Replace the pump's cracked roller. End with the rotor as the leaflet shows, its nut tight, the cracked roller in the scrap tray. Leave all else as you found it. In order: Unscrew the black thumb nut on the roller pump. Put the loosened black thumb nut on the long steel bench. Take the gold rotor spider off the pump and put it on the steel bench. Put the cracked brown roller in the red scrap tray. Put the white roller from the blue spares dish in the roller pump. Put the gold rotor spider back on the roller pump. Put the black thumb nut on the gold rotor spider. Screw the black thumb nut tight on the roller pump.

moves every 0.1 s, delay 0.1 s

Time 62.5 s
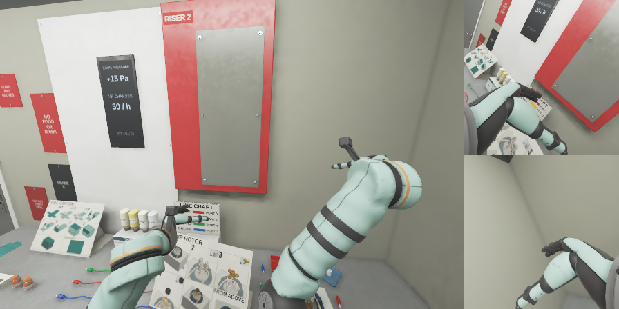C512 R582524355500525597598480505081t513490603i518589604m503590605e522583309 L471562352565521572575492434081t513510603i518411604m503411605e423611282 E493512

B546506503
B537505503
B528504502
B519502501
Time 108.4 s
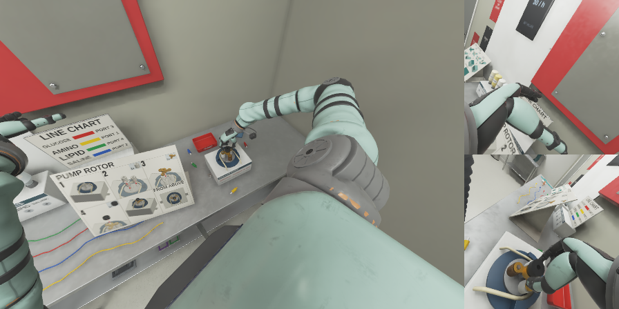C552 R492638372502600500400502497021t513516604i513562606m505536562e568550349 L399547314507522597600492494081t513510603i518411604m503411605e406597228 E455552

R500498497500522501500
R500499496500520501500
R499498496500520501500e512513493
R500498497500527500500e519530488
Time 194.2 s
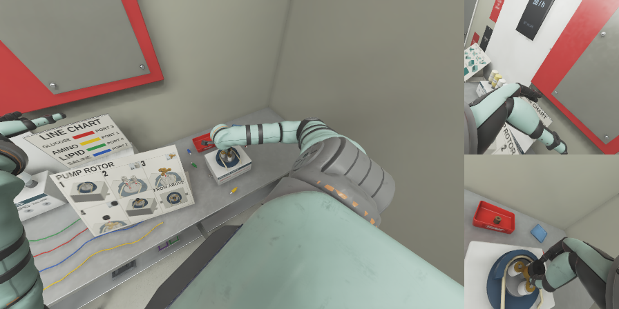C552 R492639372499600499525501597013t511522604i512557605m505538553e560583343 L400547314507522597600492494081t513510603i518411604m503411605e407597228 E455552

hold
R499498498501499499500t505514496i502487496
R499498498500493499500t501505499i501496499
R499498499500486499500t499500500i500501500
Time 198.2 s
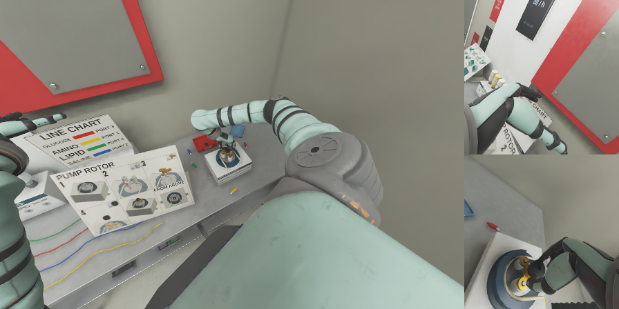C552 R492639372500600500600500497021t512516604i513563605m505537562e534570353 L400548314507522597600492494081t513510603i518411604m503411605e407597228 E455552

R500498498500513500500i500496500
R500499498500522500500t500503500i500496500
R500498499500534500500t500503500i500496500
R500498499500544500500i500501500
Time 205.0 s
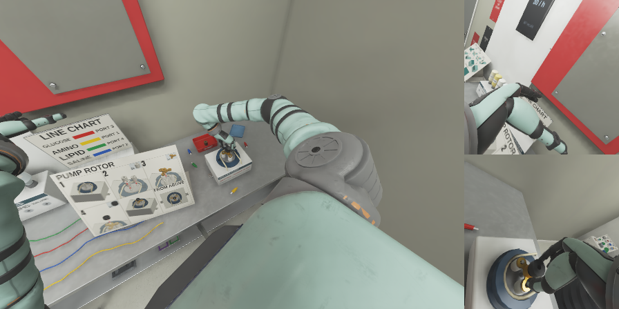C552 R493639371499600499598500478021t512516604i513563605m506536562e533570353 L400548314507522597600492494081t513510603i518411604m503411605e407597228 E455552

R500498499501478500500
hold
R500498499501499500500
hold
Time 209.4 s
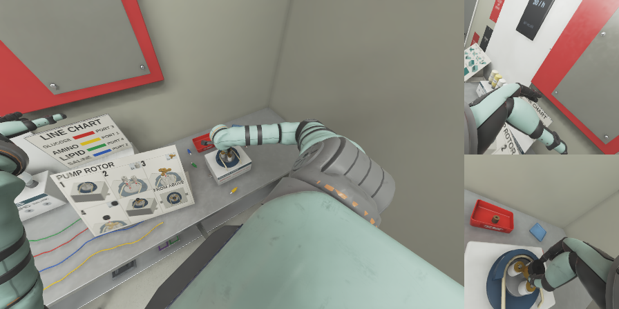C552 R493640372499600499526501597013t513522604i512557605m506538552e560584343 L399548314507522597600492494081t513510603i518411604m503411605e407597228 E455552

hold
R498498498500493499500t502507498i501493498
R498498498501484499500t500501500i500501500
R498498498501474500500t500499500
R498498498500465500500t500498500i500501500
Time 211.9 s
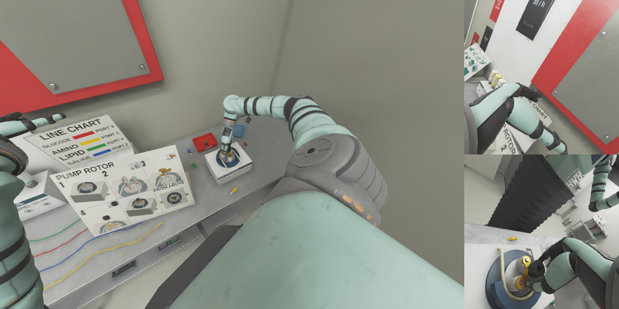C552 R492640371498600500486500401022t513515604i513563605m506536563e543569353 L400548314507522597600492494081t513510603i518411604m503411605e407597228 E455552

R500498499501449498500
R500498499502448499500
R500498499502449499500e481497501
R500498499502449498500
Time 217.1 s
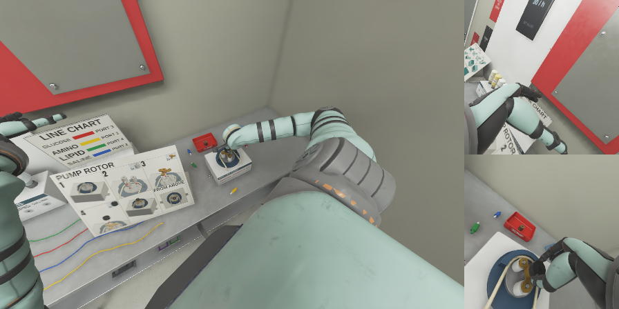C552 R492640372500600500477500597012t509522604i514556605m506538552e569573343 L400548314507522597600492494081t513510603i518411604m503411605e407597228 E455552

R500498498500504500500
R500498498500510500500
R500498498500518499500t512539479
R500498498499524499500
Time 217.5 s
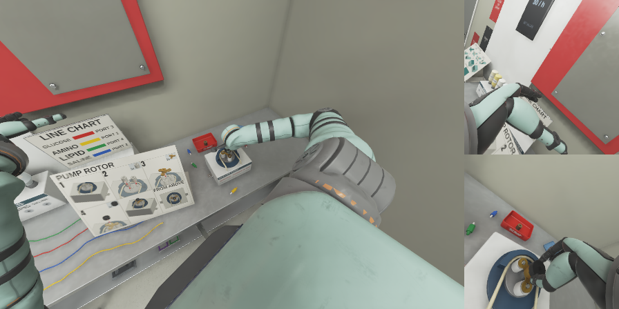C552 R492640372499600500487500599012t509522604i513556605m506538552e566577343 L399548314507522597600492494081t513510603i518411604m503411605e407597228 E455552

R500498498499525499500e482515501
R499497498500522499500
R499497498500513499500
Rt515539479i507464480
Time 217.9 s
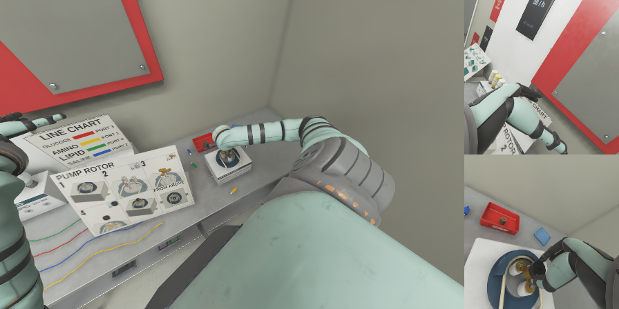C552 R492640372500600499520501598012t507523604i514556605m506538552e561582343 L400548314507522597600492494081t513510603i518411604m503411605e407597228 E455552

hold
hold
R500498497500494500500t509522493i502480493
R500498497500486500500t499500500i501500500
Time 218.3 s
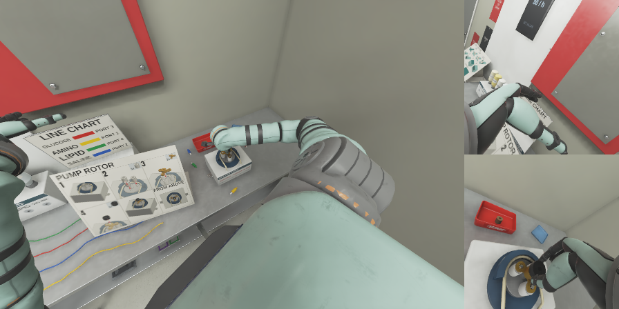C552 R492640372500600500520500598012t508523604i513556605m506538552e561581343 L400548314507522597600492494081t513510603i518411604m503411605e407597228 E455552

R500498498500477499500t499499500i501501500
R500498498500467499500t499498500i502501500
R501498498499458500500i501501500
R502498499499452500500t499498500i500502500
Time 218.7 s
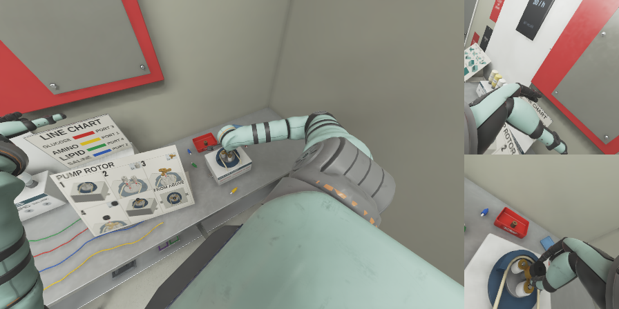C552 R492640372501600500478500598016t508520604i514559606m506538552e570572344 L400548314507521597600492494081t513510603i518411604m503411605e407597228 E455552

R502498499499449500500t502493500i500506500m500499504
R501499499499450500500t504494500i499506500m500499505e506464506
R500498499500460501500t504497500i499503500
R500497500500469501500t503500500i499499500m499500505
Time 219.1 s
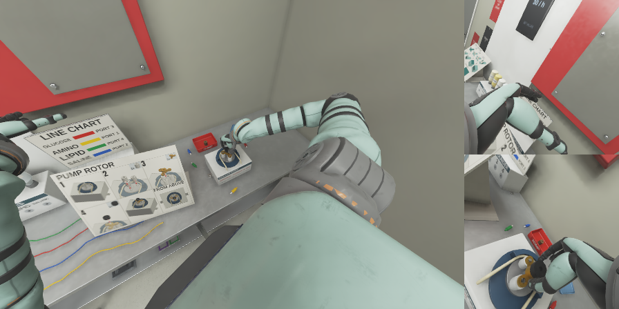C552 R492640371502600500418501557024t510514604i513565606m506537556e573558346 L400548314507522597600492494081t513510603i518411604m503411605e407597228 E455552

R500498499499473501500m499500505e488475510
R501498499499474501500t501501500
R501497500500475500500m500500503e491495505
R501497501500476500500
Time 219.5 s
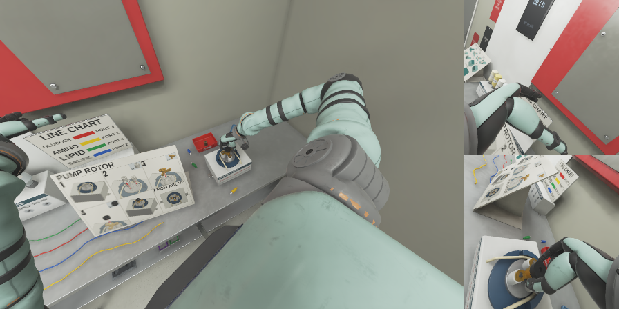C552 R492640372501600501402501519022t512515604i513563606m505537561e569551349 L399548314507522597600492494081t513510603i518411604m503411605e407597228 E455552

R500498498499475500500
R500499497500472500500
R500498498500463500500
R499498499500454500500
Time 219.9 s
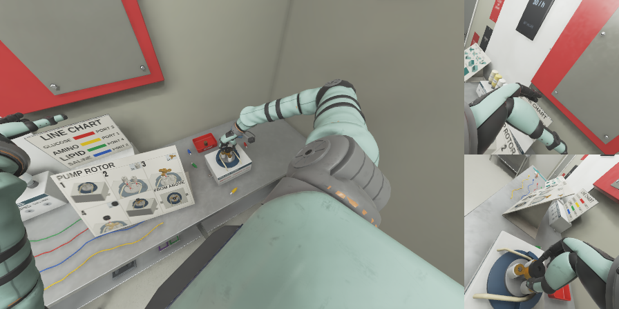C552 R492640372501600501403501477022t512515604i513563606m505537562e567560349 L400548314507522597600492494081t513510603i518411604m503411605e407597228 E455552

R499498499500450500500
R499498499500451500500
R499499498500458499500
R500498498500469499500
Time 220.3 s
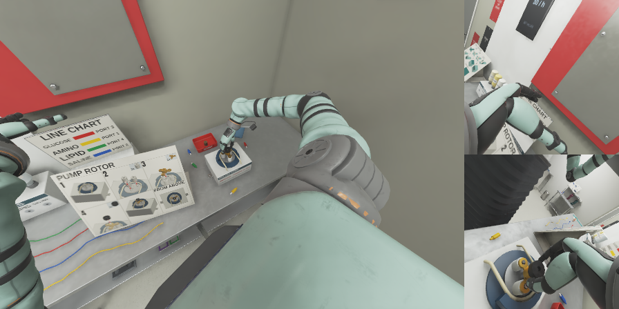C552 R492640371499600500443500418022t512515604i513563606m505537562e554567351 L399548314507522597600492494081t513510603i518411604m503411605e407597227 E455552

R501498499501483499500
hold
hold
hold
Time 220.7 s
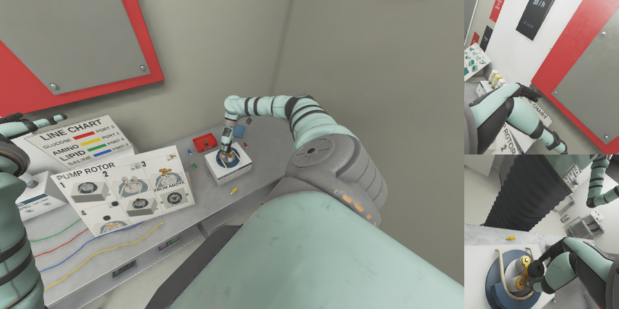C552 R492640372499600501462500408022t512515604i513563606m505537562e550568352 L400548314507522597600492494081t513510603i518411604m503411605e407597228 E455552

R500498498500507499500t500503500i500496500
R499498498500515499500t500505500i500494500
R500498499500525500500i500494500e518493498
R500498499500535501500t500504500i500494499
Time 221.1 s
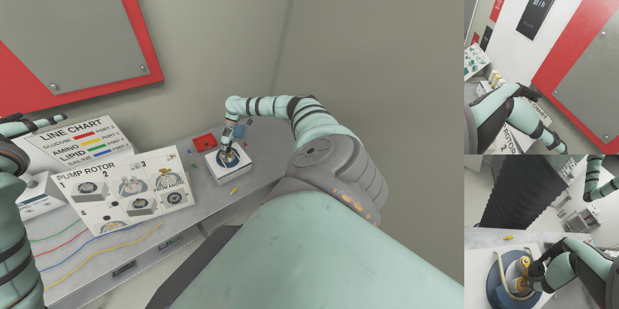C552 R492640371501600501447501415017t512518604i513559606m505537562e555566351 L400548314507522597600492494081t513510603i518411604m503411605e407597228 E455552

R501499498500543500500t500499500i500494500
R501498498500548500500t502507499i501491498
R501498499501551500500t504523493i503477491m500500498
R501499499501550500500t506537484i506466481m500500497e516472497
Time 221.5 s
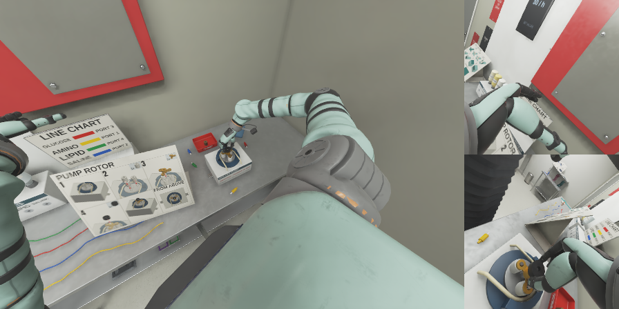C552 R492640372502600500406502466015t512519604i513556606m505537562e568559348 L400548314507521597600492494081t513510603i518411604m503411605e407597228 E455552

R501498499501540501500t506538482i507464479
R501497499501530502500t510538481i508464479m500500497
R501497500500520502500
R501497500500509501500t516537481m500500497
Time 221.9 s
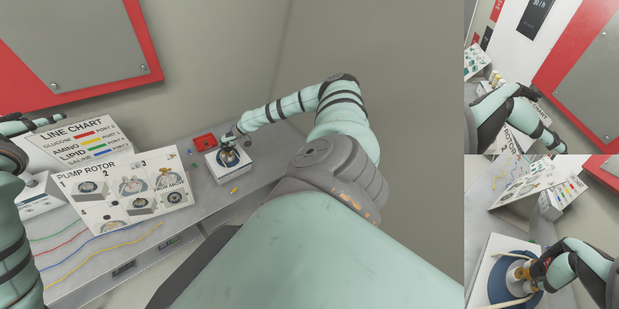C552 R492640372501600500402501520010t503523603i515553605m505537559e570551349 L400548314507521597600492494081t513510603i518411604m503411605e407597229 E455552

hold
Rt519537482m500500497
R501497501
R500498498500500500500t520537481i506465480m500500498
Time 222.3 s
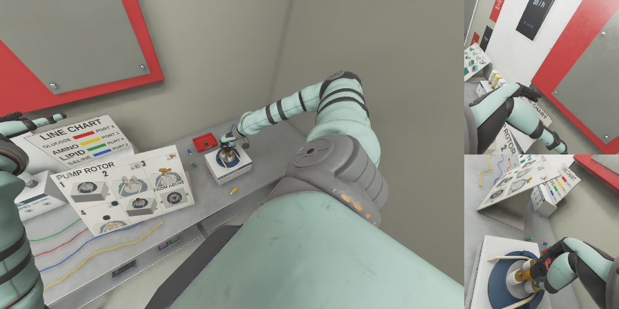C552 R492640371501600500403501524010t502523603i515553605m505537556e569551349 L400548314507522597600492494081t513510603i518411604m503411605e407597228 E455552

Ri506466480m500500498
Rt521538480
hold
R501498499501499500500t515525492i503477491
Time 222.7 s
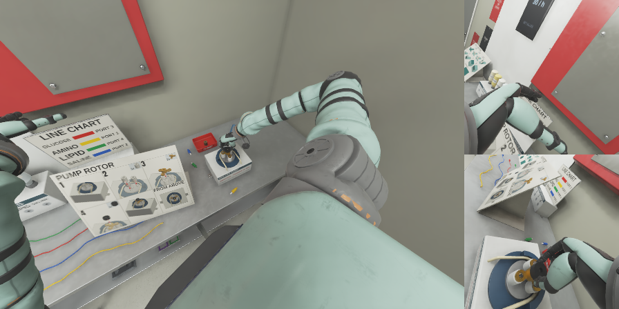C552 R492640371500600499403500524010t502523603i514553605m505537554e569551348 L400548314507522597600492494081t513510603i518411604m503411605e407597228 E455552

R502497500501493500500t503504500i500496499
R502497502500488499500t500499500i501500500m500500501
R502497502500486499500t500499500i501501500
R501497501500486500500t500499499i501501499
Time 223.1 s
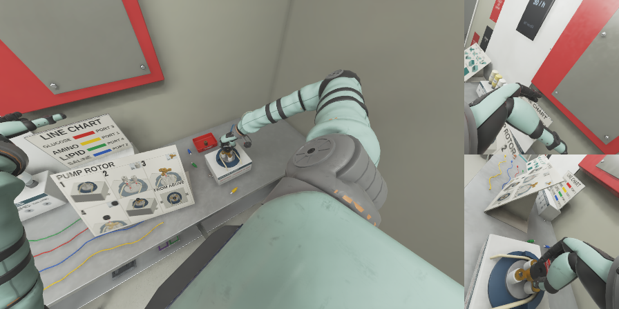C552 R492640372501600500401501510013t502521603i514556605m505537554e569551349 L400548314507521597600492494081t513510603i518411604m503411605e407597228 E455552

R501498501500488501500t499498499i500501499
R500497499500491501500t503492500i500506500m500500502
R500496498t506488501i499514500m500500505
R500493498t508491501i499514500m500499506
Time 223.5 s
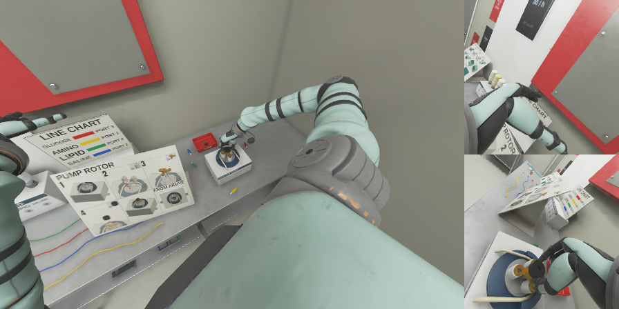C552 R492639371500600500400500494020t503516603i514560605m505537555e569554348 L400548314507522597600492494081t513510603i518411604m503411605e407597228 E455552

R500484498t507495501i499506500m500500505
R501477499500503501500m500500503
R505474500499511504500t503500501m500500502
R511477501497521508500
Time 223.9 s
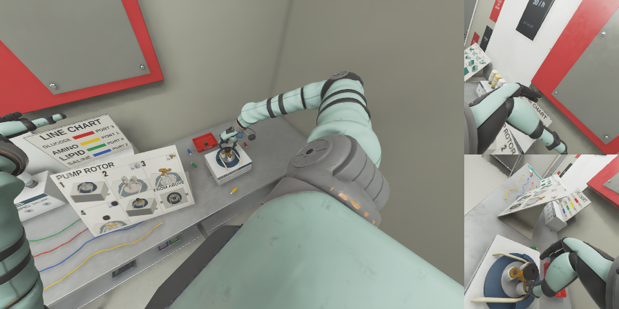C552 R493632372499600500400499499031t511509604i513569605m505537561e573548347 L400548314507522597600492494081t513510603i518411604m503411605e407597228 E455552

R517484502496531513500m500500501
R518491502495535515500e510474491 Le500500500
R516493502495532514500
R514494502496529512500
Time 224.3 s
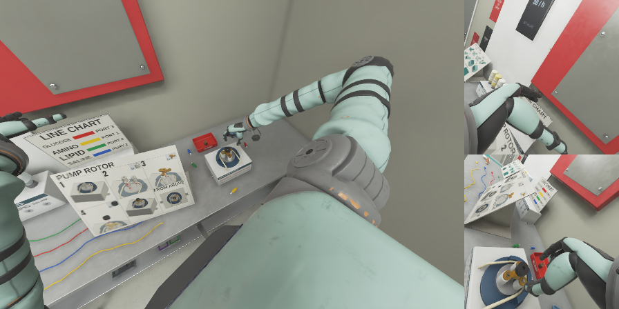C552 R499626374479598498412482544031t512510605i513569605m505536562e577537343 L400548314507521597600492494081t513510603i518411604m503411605e407597228 E455552

R514495502496530512500
R517494502496535514500
R520493502495540516500
R521493502495541517500
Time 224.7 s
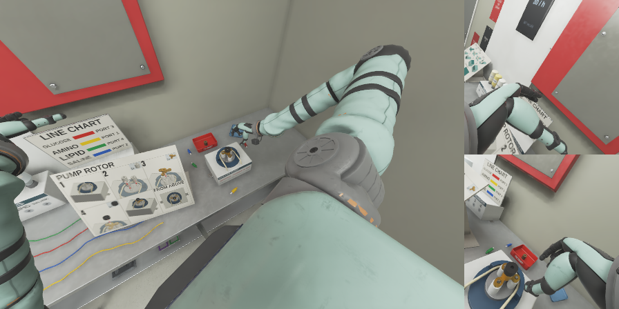C552 R506624375460592506449473582031t512510605i513569605m505537562e581534341 L399548314507522597600492494081t513510603i518411604m503411605e407597228 E455552

R520493502495541517500
R518493502495541517500
R517493501495541516500
R517493501495541516500
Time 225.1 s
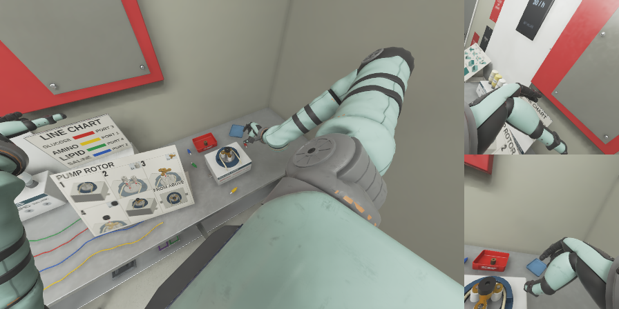C552 R514621378448581528515476596031t512510605i513569605m505537562e580537342 L399548314507522597600492494081t513510603i518411604m503411605e407597228 E455552

R516493502495539516500
R514493502496536514500
R510494501497529512500
R507495500498521509500
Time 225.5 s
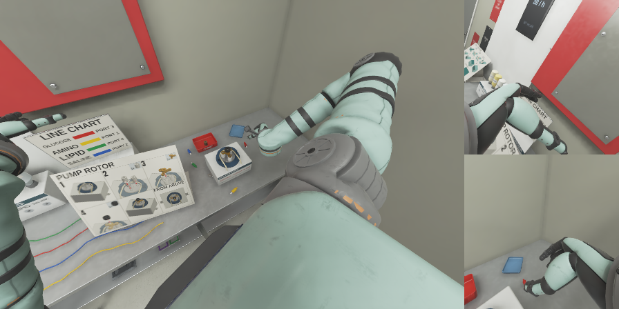C552 R522619380454573550568493573031t512510605i513569605m505537562e578539344 L399548314507522597600492494081t513510603i518411604m503411605e407597228 E455552

R504496500498514506500
R501497500
R500497499500502500500
hold
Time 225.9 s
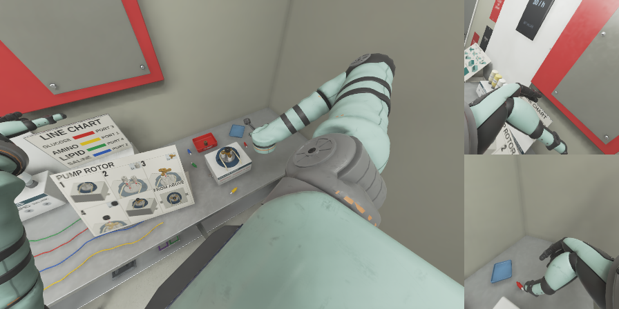C552 R524618381457571556580500560031t512510605i513569605m505537562e577539344 L399548314507522597600492494081t513510603i518411604m503411605e407597228 E455552

hold
hold
hold
hold
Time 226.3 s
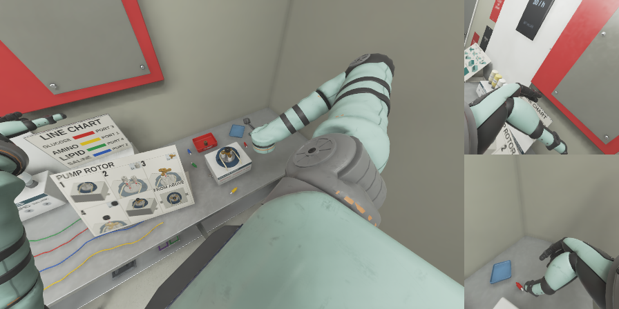C552 R524618380458571556580500560031t512510605i513569605m505537562e577539344 L399548314507522597600492494081t513510603i518411604m503411605e407597228 E455552

hold
hold
hold
hold
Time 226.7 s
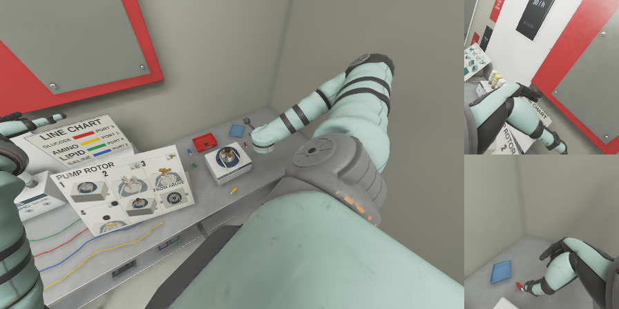C552 R524618380458571556580500560031t512510605i513569605m505537562e577539344 L399548314507522597600492494081t513510603i518411604m503411605e407597228 E455552

done
